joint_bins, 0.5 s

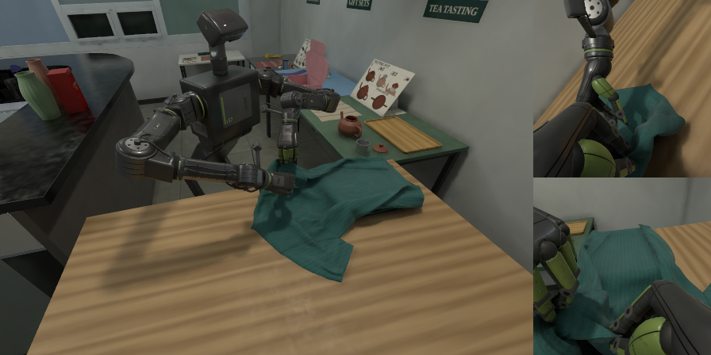R joints 96 54 -115 111 128 -23 4, 415 -69 914, -38 55 -74, 82 57 0, 0, tips 13 36 125, 23 47 124, 4 49 126, -13 47 122, -27 49 109. L joints 73 31 -70 129 64 -77 36, 357 -8 958, 0 1 -100, -54 84 0, 0, tips 15 -37 125, 21 -52 126, 2 -51 126, -12 -47 122, -28 -49 110. Torso joints 384. Base. Camera 841 -605 1488, -54 56 -63, 73 68 -3

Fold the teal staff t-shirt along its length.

133 126 123 130 122 129 132 0 128 128 128 128 128 128 128 128 128 128 128 128 128 128 128 123 132 126 131 125 132 124 0 128 128 128 128 128 128 128 128 128 128 128 128 128 128 128 128 128 128 128
